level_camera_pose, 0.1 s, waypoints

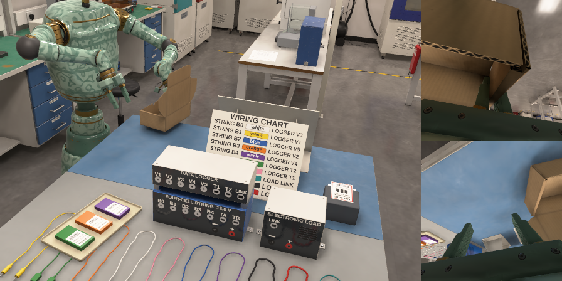R -354 711 1677, 45 87 -22, 46 -1 89, 73. L -102 825 1946, 52 81 -28, 48 0 88, 9. Base. Camera 893, 2 46 89, 100 -5 0
R411678669545587478546499589073 L475706736552581472548500588009 B500500500

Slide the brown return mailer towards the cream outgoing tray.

L475706737551581472548500588000 B497445582
